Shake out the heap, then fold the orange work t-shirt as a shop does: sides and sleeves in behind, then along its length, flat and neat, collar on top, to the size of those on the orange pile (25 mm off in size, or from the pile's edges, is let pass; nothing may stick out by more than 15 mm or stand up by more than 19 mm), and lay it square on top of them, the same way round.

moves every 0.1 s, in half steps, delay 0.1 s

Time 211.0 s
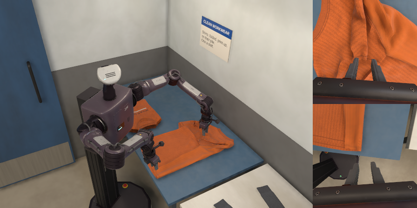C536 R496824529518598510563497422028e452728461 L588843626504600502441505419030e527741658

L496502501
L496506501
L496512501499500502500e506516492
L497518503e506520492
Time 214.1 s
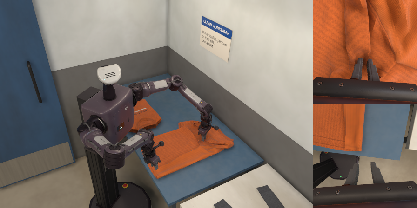C536 R496824529518598510563497422028e452728461 L586860626500600500441500419011e530749653

L492498492500500500494
L491498490
hold
hold
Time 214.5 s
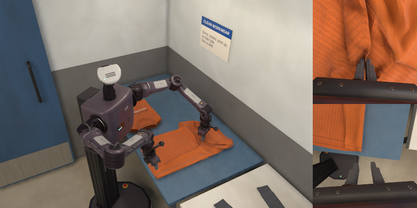C536 R496824529518598510563497422028e452728461 L585860625500600500441500419003e530749653

hold
hold
L496498499
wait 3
L499492502499500498500
L501486504
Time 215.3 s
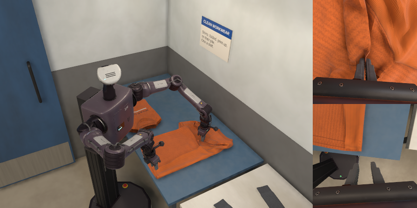C536 R496824529518598510563497422028e452728461 L585860625500600500441500419003e530748654

L502478506499500498500
L503470510501500498500
L506468515503500495500
L511470518503502495500
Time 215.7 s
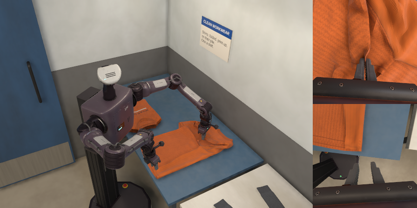C536 R496824529518598510563497422028e452728461 L586855626501600500441501419003e528747656

L515478525503504495500
L520488530503504495500
L523494533503504495500
L523496533503506495500
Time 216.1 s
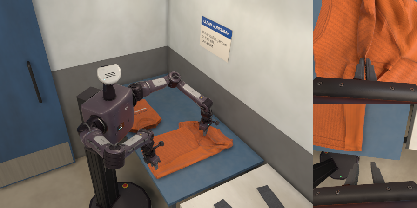C536 R496824529518598510563497422028e452728461 L590851632505600502439505421003e527745658

L518506530505506495500
L515516527504504493500
L516520523502504493500
L513518519503504495500
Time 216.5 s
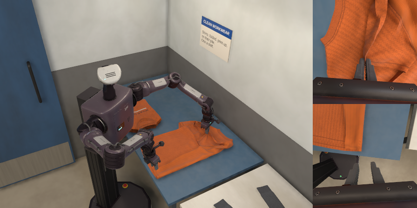C536 R496824529518598510563497422028e452728461 L595853639509599505437510423003e527746658

L507514513503502497500
L504508509
L502502506501502498500
hold
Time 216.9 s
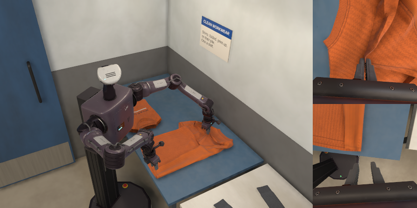C536 R496824529518598510563497422028e452728461 L598857642512599506435512425003e528748656

hold
hold
hold
L501504502500498500500
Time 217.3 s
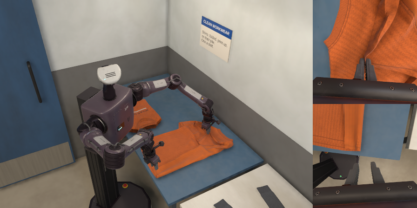C536 R496824529518598510563497422028e452728461 L598857642512599506435513425003e528748656

L503512505
L503508503
hold
hold
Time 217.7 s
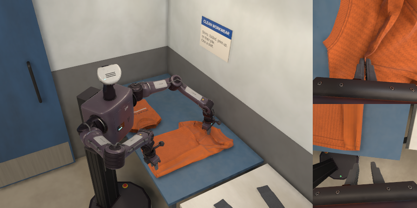C536 R496824529518598510563497422028e452728461 L599859643512599506435513425003e529749655

hold
hold
L496498499500500500516
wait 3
L498496501
